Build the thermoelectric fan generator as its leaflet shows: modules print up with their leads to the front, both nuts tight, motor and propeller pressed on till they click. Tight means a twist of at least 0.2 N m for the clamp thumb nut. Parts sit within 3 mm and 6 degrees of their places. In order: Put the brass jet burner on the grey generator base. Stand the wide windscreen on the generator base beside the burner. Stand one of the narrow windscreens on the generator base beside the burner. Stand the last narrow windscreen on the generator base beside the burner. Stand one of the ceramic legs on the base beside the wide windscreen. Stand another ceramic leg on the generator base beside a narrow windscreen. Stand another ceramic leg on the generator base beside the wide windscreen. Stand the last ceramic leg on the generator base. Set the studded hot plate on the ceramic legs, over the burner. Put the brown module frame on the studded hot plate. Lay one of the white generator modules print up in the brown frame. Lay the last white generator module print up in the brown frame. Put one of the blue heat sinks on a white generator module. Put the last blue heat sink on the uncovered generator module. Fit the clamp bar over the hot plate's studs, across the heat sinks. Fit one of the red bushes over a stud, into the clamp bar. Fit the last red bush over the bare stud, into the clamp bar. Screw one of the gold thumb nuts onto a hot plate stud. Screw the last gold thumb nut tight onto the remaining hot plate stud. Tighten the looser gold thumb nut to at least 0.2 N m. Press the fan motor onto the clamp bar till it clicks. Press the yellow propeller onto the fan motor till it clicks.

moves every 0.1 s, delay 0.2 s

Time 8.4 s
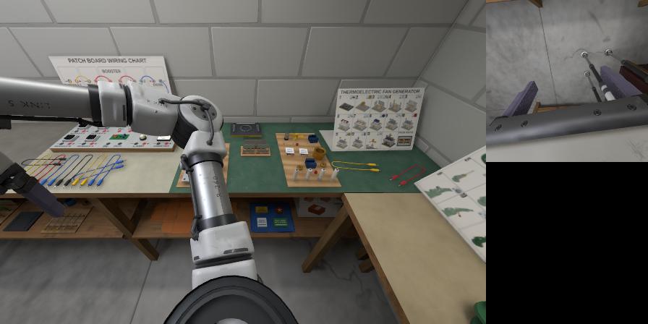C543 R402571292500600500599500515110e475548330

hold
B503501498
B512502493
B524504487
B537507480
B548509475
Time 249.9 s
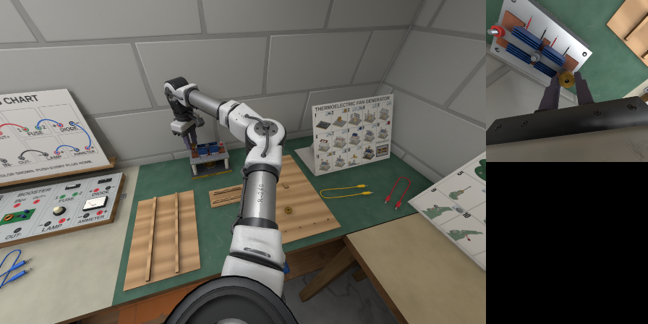C543 R450617397500600499452500412026e514564335

hold
R500501500500499500515
R501501500500499500509
hold
hold
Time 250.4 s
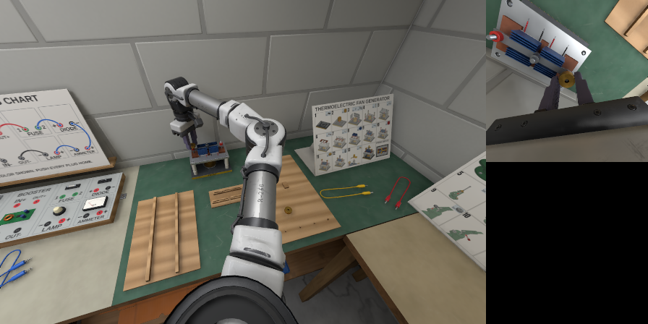C543 R450617397500600499451500413028e514564335

hold
R499499500
R499499500500488500500
R499499500500467500500
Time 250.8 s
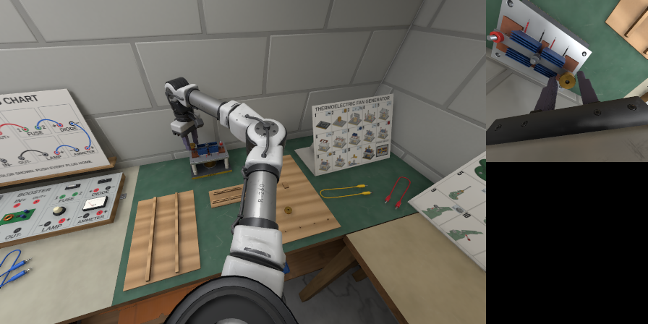C543 R450617397500600499451500413035e514565335

R500500500500452500500
R500500500500446500500
R501500500500445500500
R500500500499445500500
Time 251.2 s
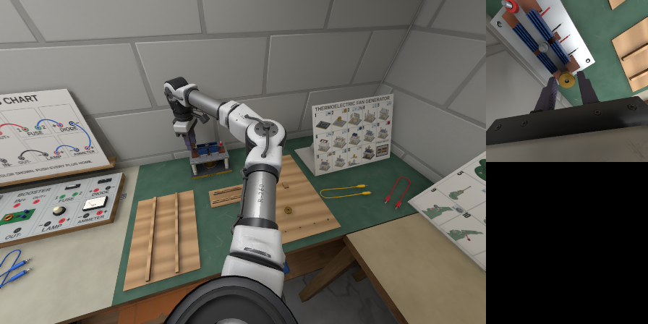C543 R450617397501600500507500400035e514565335

R500500500499445500500
R500500500499445500500
R500500500500445500500
R500500500500445501500
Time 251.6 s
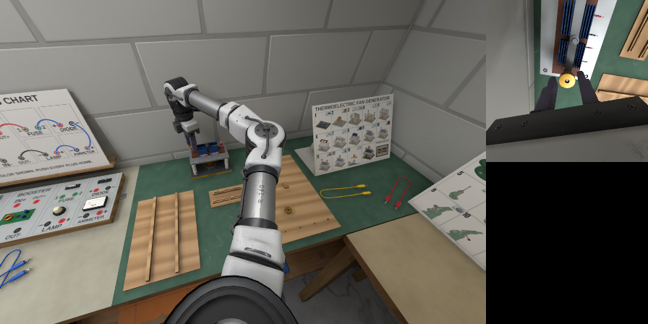C543 R450617397501600499576499435035e514566335

R500500500500445501500
R500500500499445500500
R500500500500445500500
R500501500500445500500
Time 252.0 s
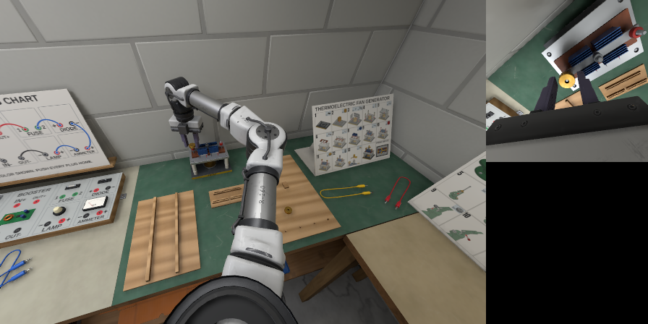C543 R450616397500600499600500507035e515567336

R501501500500457500500
R500500500500477500500
hold
hold
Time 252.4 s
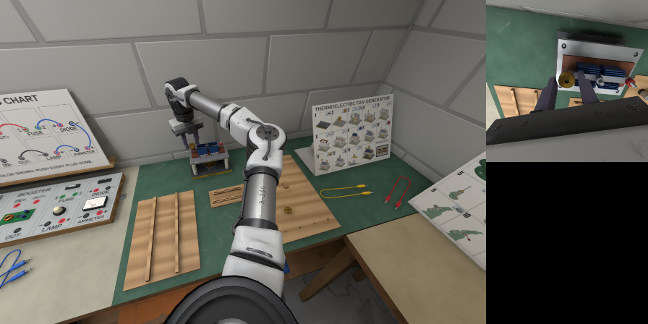C543 R450617397500600500579500562035e515568336

hold
R500500500500501500486
hold
hold
hold
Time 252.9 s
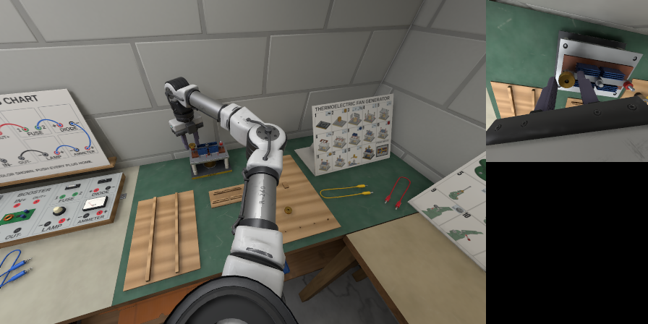C543 R450617397500600500579500562030e515568336

R500500500
hold
R500500500500511500500
R500500500500532500500
R500500500500549499500
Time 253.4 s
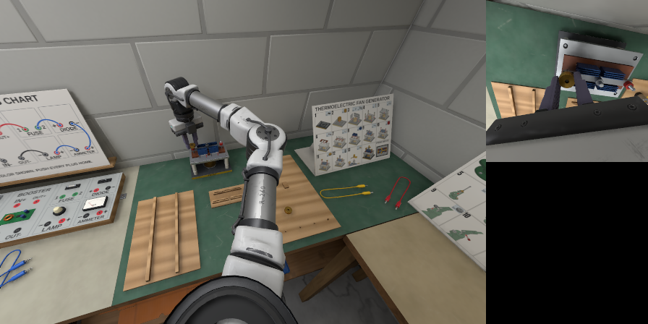C543 R450617397500600500582500557024e515568336

R500500500500555499500
R500500500500555500500e500501500
R500500500500555500500
R500500500500555500500
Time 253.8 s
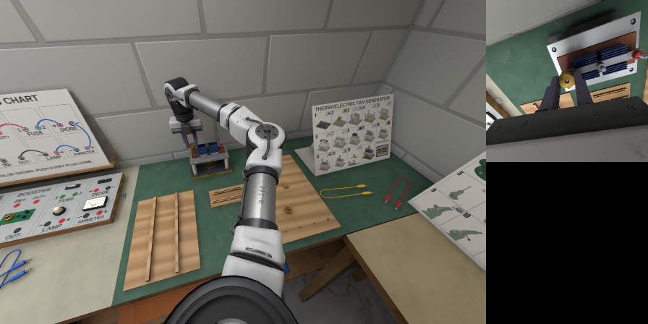C543 R450617397501600499600499498024e514567336

R500500500501555500500
R500501500501555499500
R501501500500555499500
R500501499500555500500
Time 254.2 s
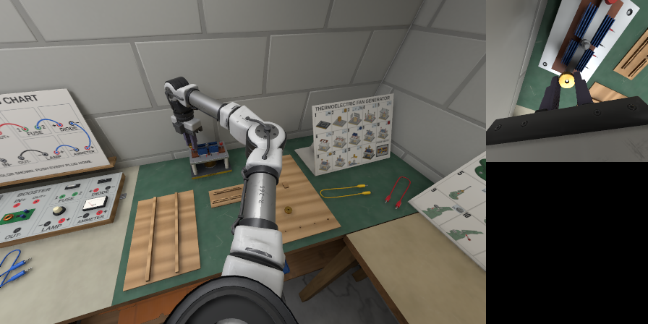C543 R450616397501600500562499422024e514566335

R500501499500556500500
R500501500500556500500
R500501500500555500500
R500501500501543499500
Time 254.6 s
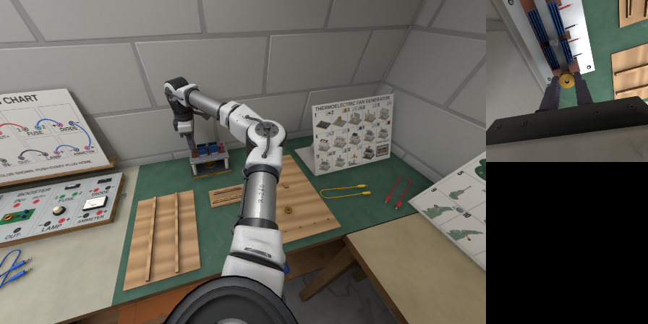C543 R450616397500600499497499400024e514565335

R500501499500522499500
R500501499500506500500
R500500500500501500500
hold
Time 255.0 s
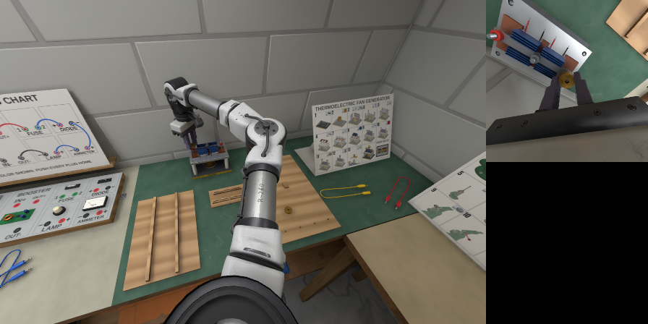C543 R450617397501600499451500413024e514564335

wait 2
R500500499500499500515
R500500499500500500510
R500501500500500500500
hold
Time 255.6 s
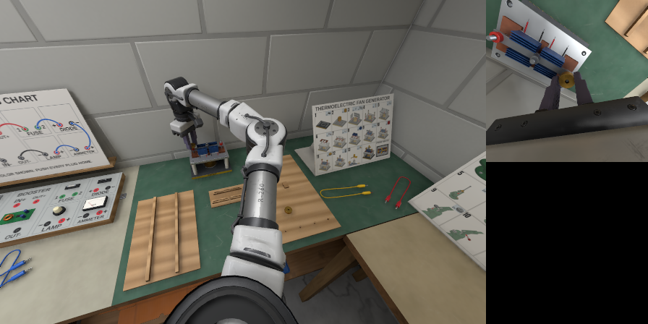C543 R450616397501600500450500413025e515564335

R500500500
hold
hold
hold
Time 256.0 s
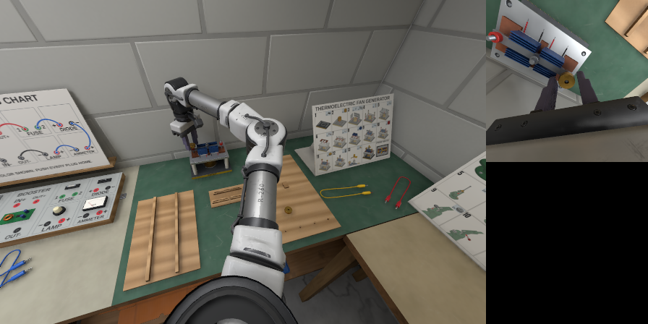C543 R450617397501600500451500413034e515564335

R500500500500488500500
R500500500500467500500
R500500500500451500500
R500500500499446500500
R500500500499445500500
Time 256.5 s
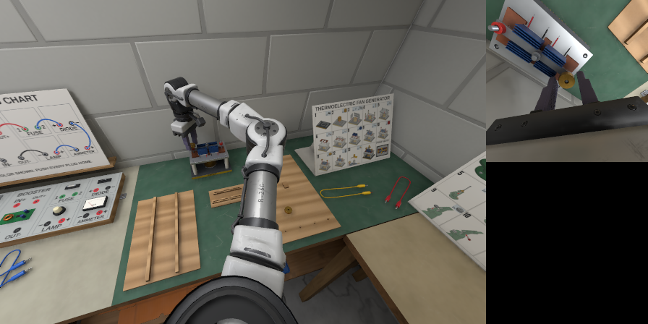C543 R450617397501600500478500402034e515565335

R500500500500445500500
R500500500500445500500
R500500500499445500500
R500500500499445500500
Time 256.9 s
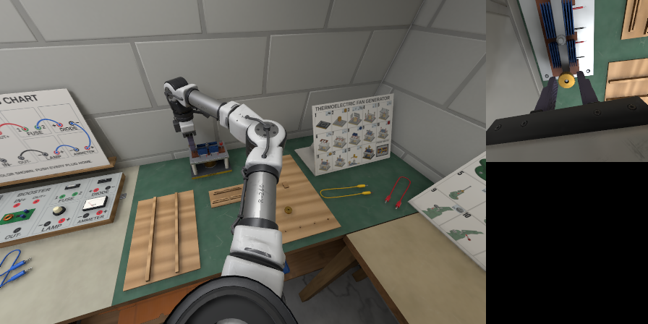C543 R450617397501600500561499421034e515566335

R500500501500445500500
R500500501500445501500
R500500500499445500500
R500500500499445500500
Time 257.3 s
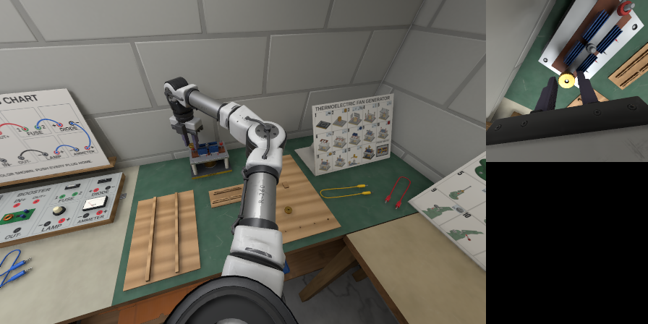C543 R450617397500600500599500488034e515567335

R500500500500444500500
R500500500500456500500
R500500500500478500500
R500500500500494500500
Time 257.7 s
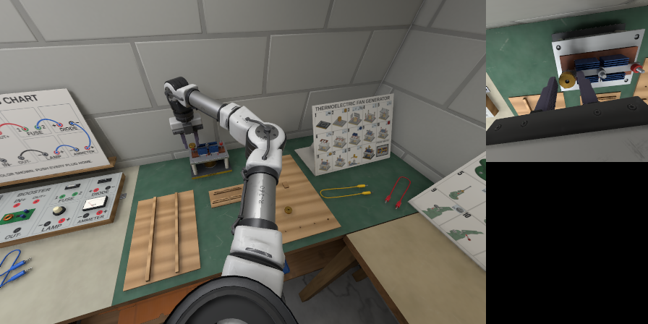C543 R450616397501600500582500558034e515567336

hold
hold
R500500500500500500486
hold
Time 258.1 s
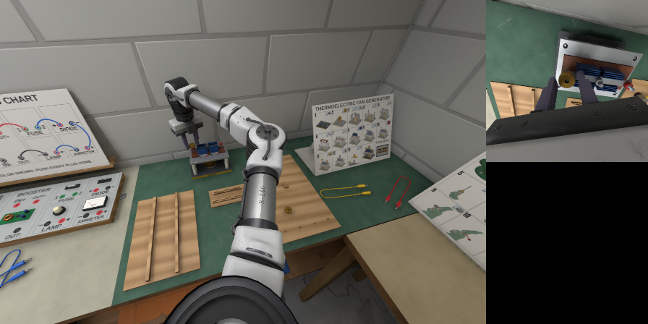C543 R450616397501600500578500562034e515567336

hold
hold
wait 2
R500500500500511500500
R500500500500530500500
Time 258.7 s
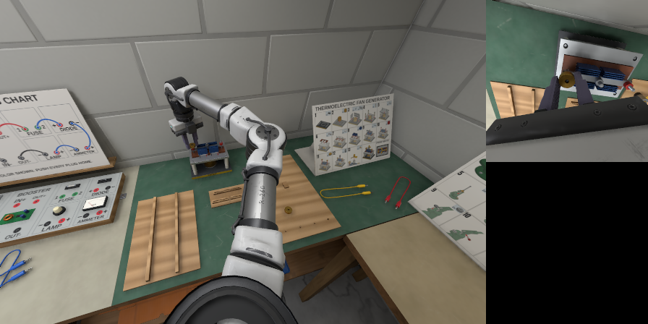C543 R450616397501600500578500562026e515567336

R500500500500545500500
R500500500500550500500e499502501
R500500500500550500500
R500500500500550500500
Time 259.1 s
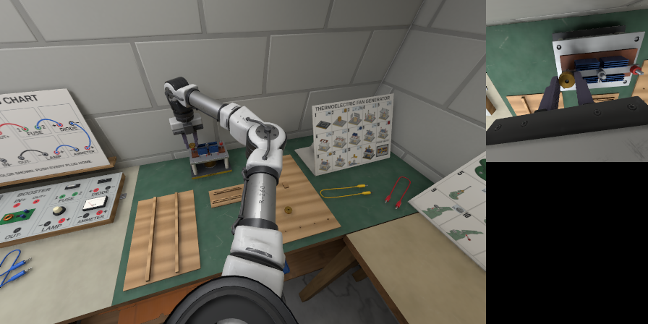C543 R450617397501600499599500513026e515567336

R500501500500551500500
R500501500501551499500
R500501500501551499500
R500501500500550500500
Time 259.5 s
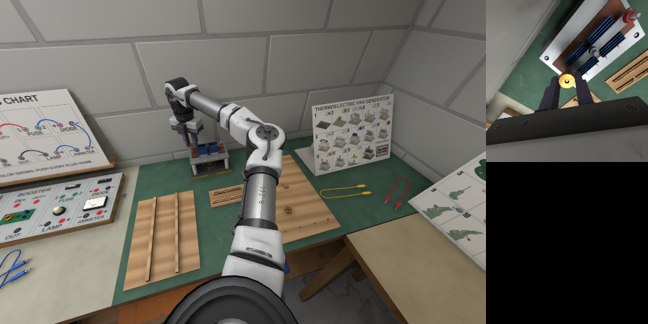C543 R450617397500600499588499452026e515567336

R501501500500550500500
R501501500500550500500
R501501500500540500500
R500501500500521500500
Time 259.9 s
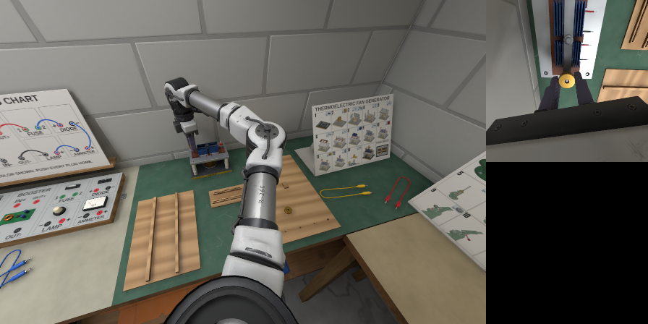C543 R450617397500600499535499406026e515566335

hold
hold
R501501500500500500514
hold
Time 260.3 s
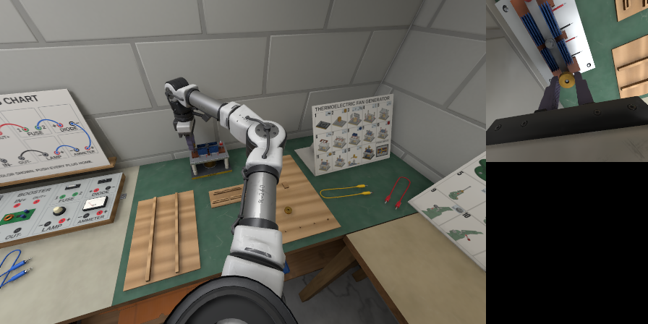C543 R450617397500600499507499400026e515566335

hold
hold
R500500500
hold
hold
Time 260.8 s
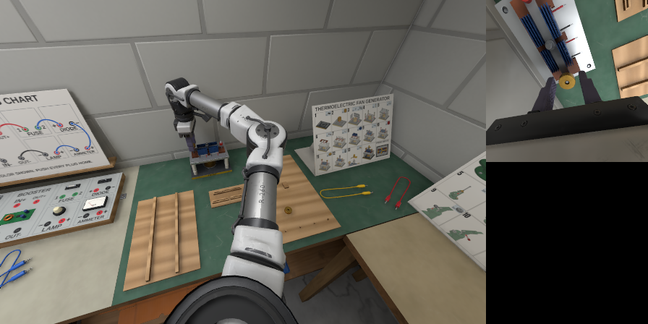C543 R451617397500600499507499400040e515566335

hold
hold
R500496500
R500492500
R501486499
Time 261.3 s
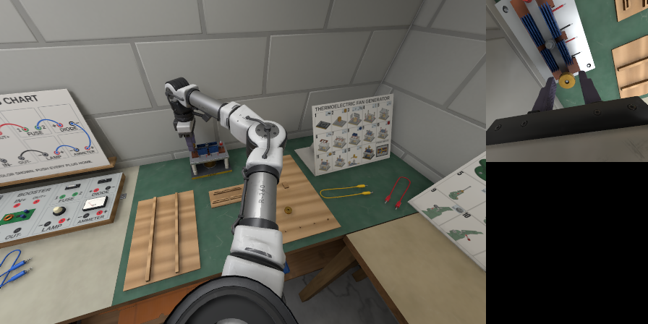C543 R450616397500600499508499400040e515566335

R504483497500499500500
R514483492500497500500
R524486486500494500500
R535493479500492500500
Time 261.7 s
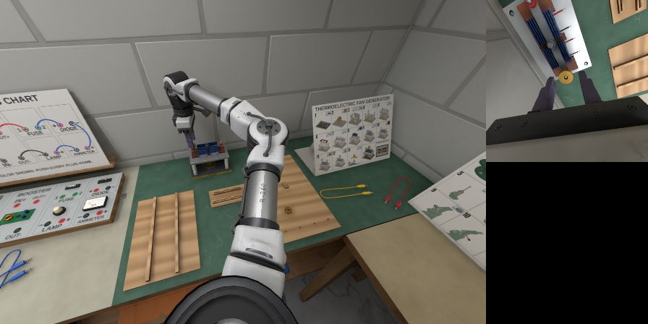C543 R454609395500600500510500401040e517562334

R542499474500490500500
R546505472499489500500
R548509471499489500500
R548512471499489500500
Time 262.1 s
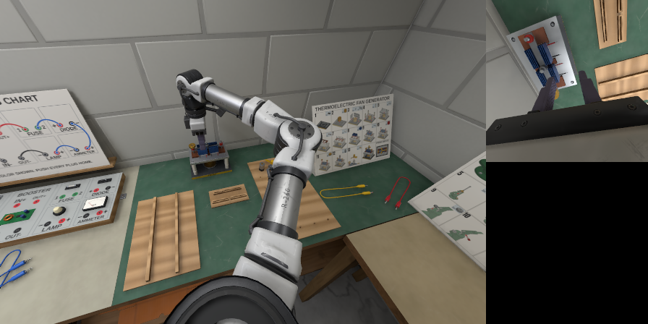C543 R471609384500600500524500403040e536562328

R547513471499489500500
R547513472499489500500
R547513472500489500500e541512467
R548513472500489500500e540515464
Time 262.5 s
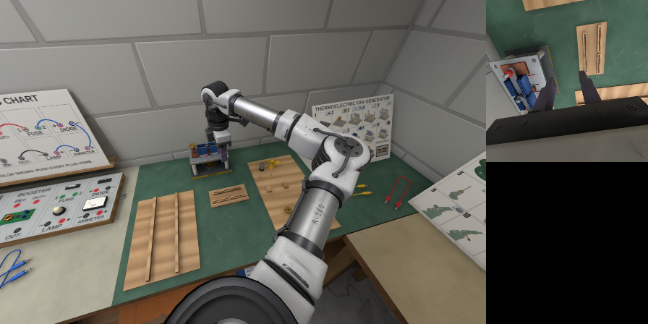C543 R490614372500600500539500408040e556565316

R547513471499489500500e537514462
R547512471499489500500
R547513471499489499500
R547513472500489499500
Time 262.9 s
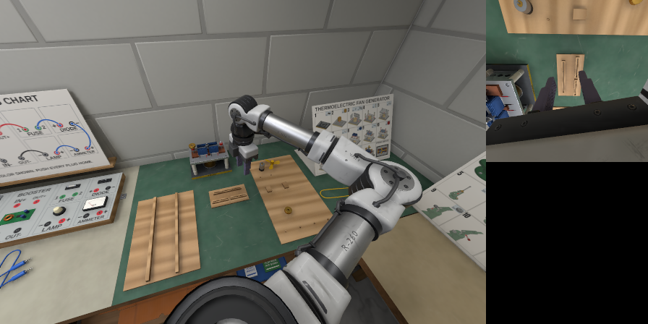C543 R510620360500600500554500416040e572570300

R547513472499489500500
R546515472499489500500
R545517472499489500500
R540519475500489500500
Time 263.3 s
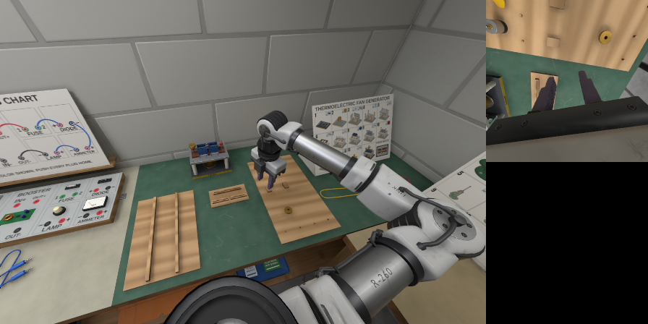C543 R527624350500600500565500424040e583575280

R534520479500489500500
R525519485500490500500
R517518490500491500500
R510516494500492500500
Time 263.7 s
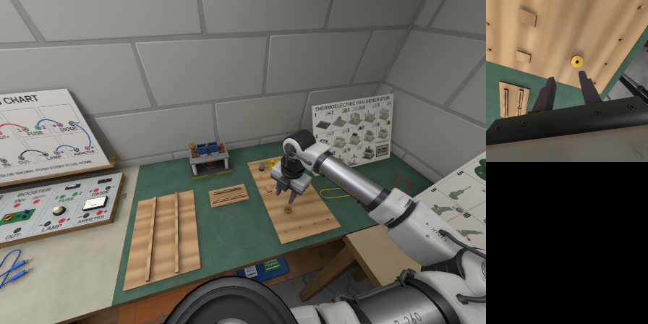C543 R541632341500600500576500435040e587580264

R505514496499495499500
R502511498499497499500
R501508500
hold
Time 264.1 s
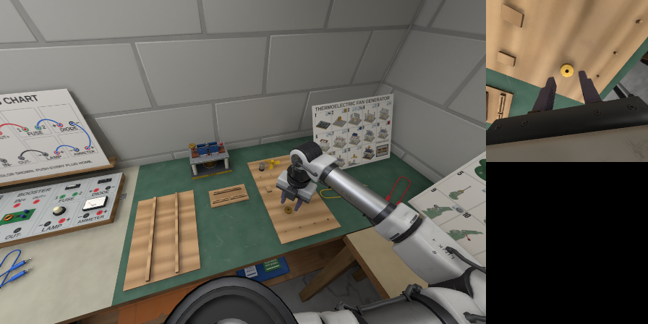C543 R544639339500600499581499442040e588583261

hold
hold
R500504500
R500509500
R500512500
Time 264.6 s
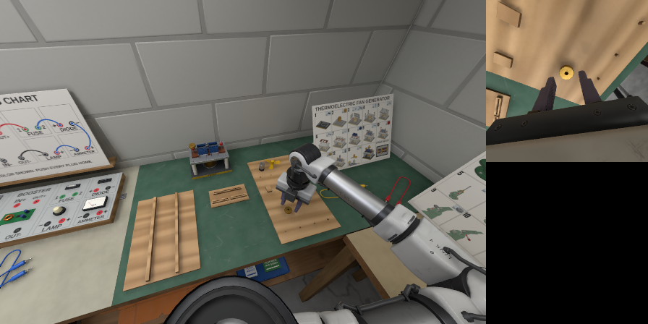C543 R544639339500600499581499442040e588583261

R500512501
R500510501
R500509500
R500507500
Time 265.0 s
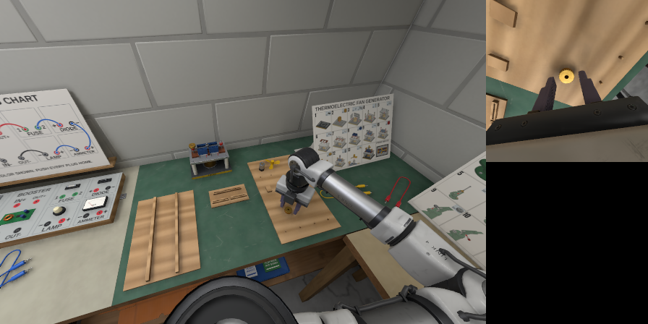C543 R544644339500600499581499442040e588585261

R500505500
R500502500501500501500
hold
R500499500500500500500
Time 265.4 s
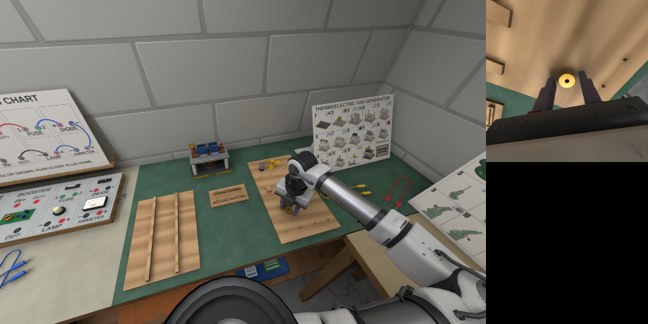C543 R544647339500600500581499442040e588587261

hold
hold
R500500500500500500476
hold
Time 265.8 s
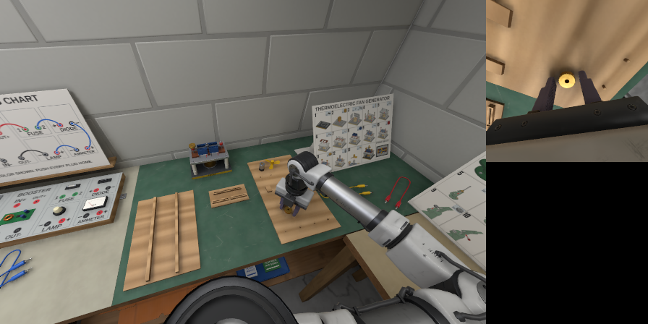C543 R544646339500600500581500442040e588587261

hold
hold
hold
hold
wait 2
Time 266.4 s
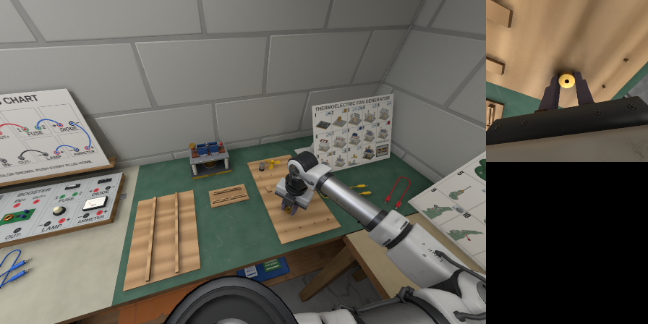C543 R544646339500600500581500442025e588587261

R500496500
R500491500
R499486501500499500500e500495502
R497482502500497500500e500496503
R493476506500494500500e499490510
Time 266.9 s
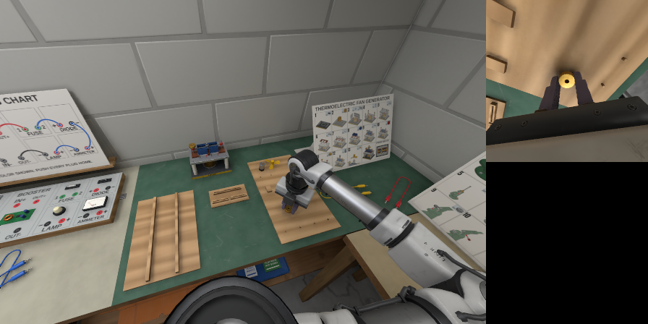C543 R543642339500600500582500443025e588585261

R489472511500491500500e497486518
R482469519500489500500
R475467526500488500500
R469470531500487500500
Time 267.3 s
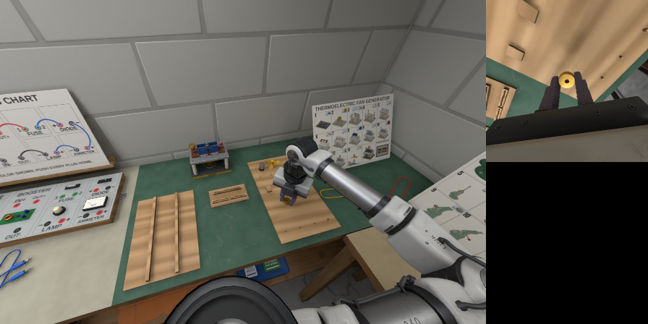C543 R539632344500600500588500452025e587580268

R466473534500487500500
R464477536500487500500
R463479537500487500500
R463482538500487500500
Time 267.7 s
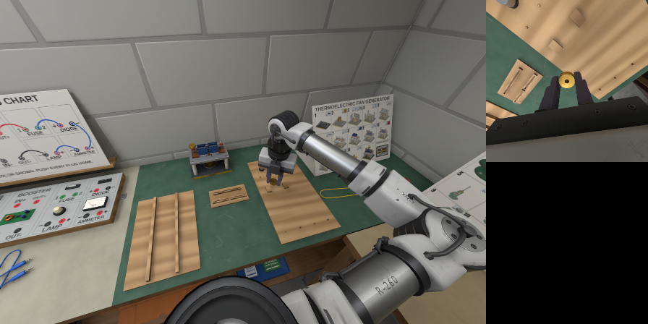C543 R524620359500600499596500471025e580573287

R463484538501488500500
R463484538501488500500
R462484538501487500500
R462485538501487500500
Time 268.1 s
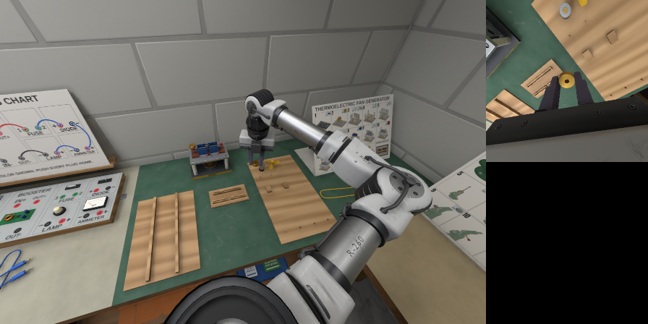C543 R511614373500600499599500486025e567569305

R462485538501487500500
R462486538501487500500
R463489538501487500500
R466493536501487500500
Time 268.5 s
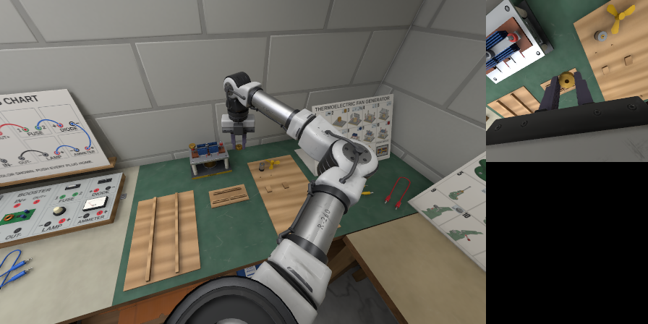C543 R493607391500600499600500508025e550565320

R470498532501488500500
R476504525501488500500
R483508518501489500500
R491511511500492500500
